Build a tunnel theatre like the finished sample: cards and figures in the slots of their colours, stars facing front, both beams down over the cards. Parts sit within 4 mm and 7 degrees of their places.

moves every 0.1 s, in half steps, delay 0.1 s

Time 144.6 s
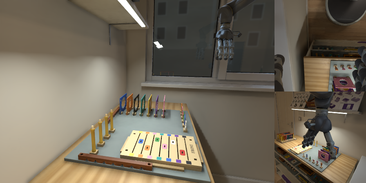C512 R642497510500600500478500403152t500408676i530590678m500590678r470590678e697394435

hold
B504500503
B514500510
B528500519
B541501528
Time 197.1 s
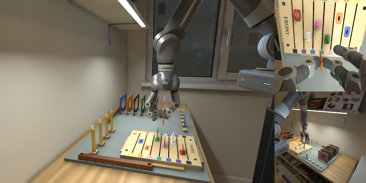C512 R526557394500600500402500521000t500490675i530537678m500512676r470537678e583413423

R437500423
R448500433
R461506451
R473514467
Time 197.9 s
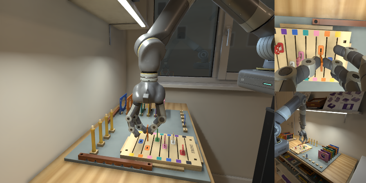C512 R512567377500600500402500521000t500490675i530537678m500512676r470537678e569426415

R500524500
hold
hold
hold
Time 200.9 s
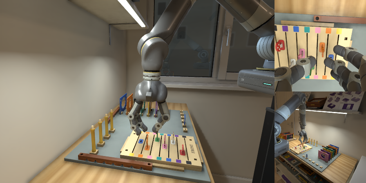C512 R515562381499600500402499520017t500479676i530537678m500518678r470537678e574420417

R566500571e539468538
R571498578e542468541
R574500582e546468540
R574500582e547472536
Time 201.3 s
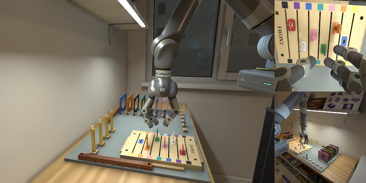C512 R530562397498600500402499520017t500479676i530537678m500518678r470537678e584412426

R575500580e547474534
R575500580e547476534
R574500582500500498500
R572500582
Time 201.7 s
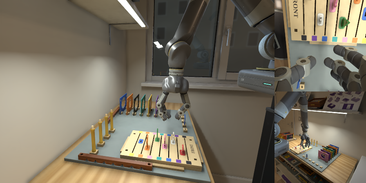C512 R548562417499600500402499520017t500479676i530537678m500518678r470537678e595407433

R571500578
R564500571
R550500554
R531500535502500498500
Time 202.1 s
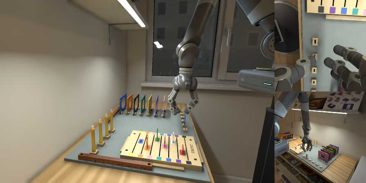C512 R561562432499600499402499520017t500479676i530537678m500518678r470537678e604404439

R516500517
R504500503500500498500
R500500500
hold
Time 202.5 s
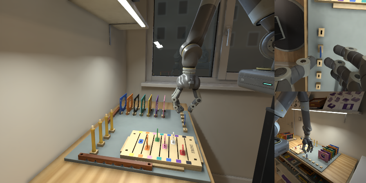C512 R564562435500600500402500520017t500479676i530537678m500518678r470537678e605403440

R500502500
R500516500
R500532500
R498542500
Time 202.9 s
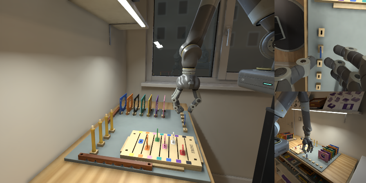C512 R564565435500600500402500520017t500479676i530537678m500518678r470537678e602405440

R498546500
R500542500
R500532500
R500516500
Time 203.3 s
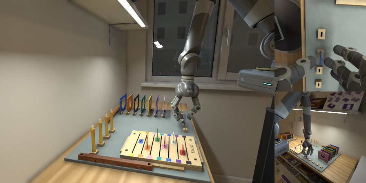C512 R564574435500600500402500520017t500479676i530537678m500518678r470537678e592411440

hold
hold
hold
R500500500
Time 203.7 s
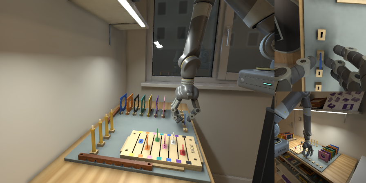C512 R564575435500600500402500520017t500479676i530537678m500518678r470537678e591411439

Rt500511499m500487495
hold
Rm500487495
Rt500506499m500487494
Rt500508498
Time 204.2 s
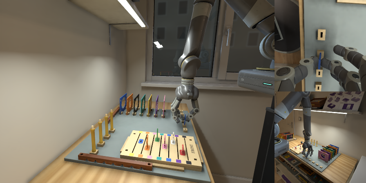C512 R564575435500600500402500520000t500486676i530537678m500509674r470537678e591411439

Rt500511497
Rt500514495
Rt500515493
Rt500516492
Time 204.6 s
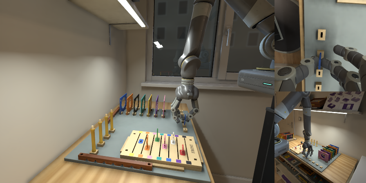C512 R564575435500600500402500520000t500488676i530537678m500510675r470537678e591411439

Rt500516491
hold
hold
R500480500
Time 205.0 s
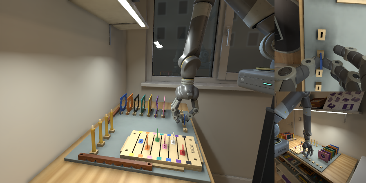C512 R564575435500600500402500520000t500490675i530537678m500511675r470537678e591411439

R500462500
R499458496
R489464490
R473478480e510494500
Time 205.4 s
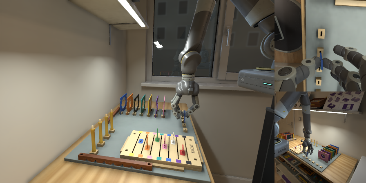C512 R563568434500600500402500520000t500490674i530537678m500512675r470537678e599406439

R460492470e488506496
R442498455e468514487
R424500442e456520481
R415500432e451524476
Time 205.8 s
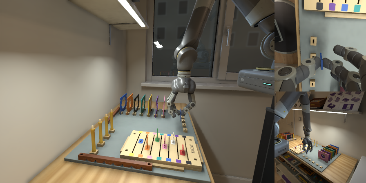C512 R553566426500600500402500520000t500490674i530537678m500512675r470537678e593409437

R414500430e449528474
R414500430e449530474
R414500430
R413500432
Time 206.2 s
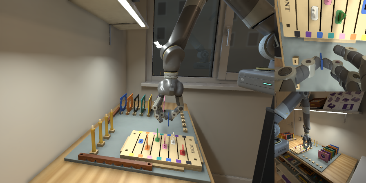C512 R534566411501600500402501520000t500490674i530537678m500512675r470537678e582415431

R413500432
R415500432
R421500437
R437500450
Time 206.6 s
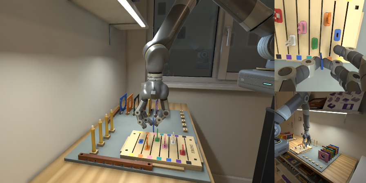C512 R515566396501600500402501520000t500490674i530537678m500512675r470537678e572424423

R457502465
R474510482
R485518492
R494514497
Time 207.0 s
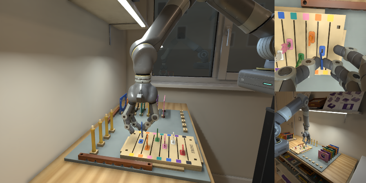C512 R506568389500600500402500520000t500490674i530537678m500512675r470537678e567429420

hold
hold
hold
R498510500502500502500e495506503
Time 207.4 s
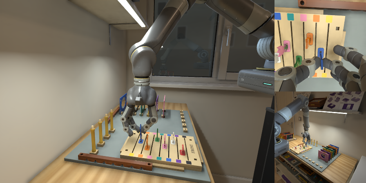C512 R506569389500600500402500520000t500490674i530537678m500512675r470537678e567429420

R500522500e492512501
R500524500500500502500
R500520500
R500512500
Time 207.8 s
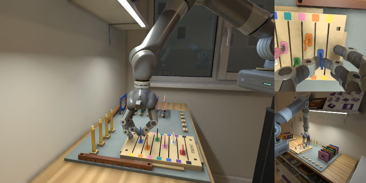C512 R506573389499600500402499520000t500490674i530537678m500512675r470537678e565431420

hold
hold
Rt500489501m500506500
Rt500488500m500506499
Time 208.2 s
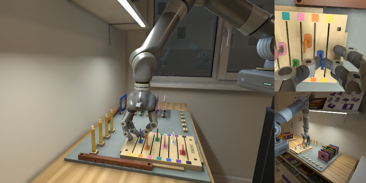C512 R506574389499600500402498520000t500491674i530537678m500512675r470537678e565432420

Rt500489499m500506499
Rt500490501m500507501
Rt500496502m500503503
Rt500499502m500499502
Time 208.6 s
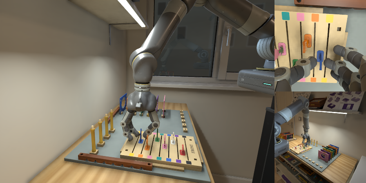C512 R506574389499600500402499520018t500478674i530537678m500520675r470537678e565432420

Rm500498502
hold
Rt500501500m500500501
Rt500501500
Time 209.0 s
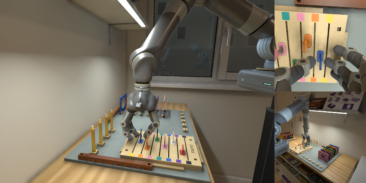C512 R506574389499600500402498520017t500478676i530537678m500519677r470537678e565432420

hold
hold
R500480500
R500458500
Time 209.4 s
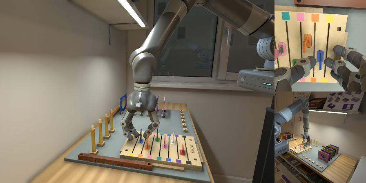C512 R506573389499600500402498520017t500479676i530537678m500519678r470537678e566431420

R502436500
R502426500
R500430500
R498444502
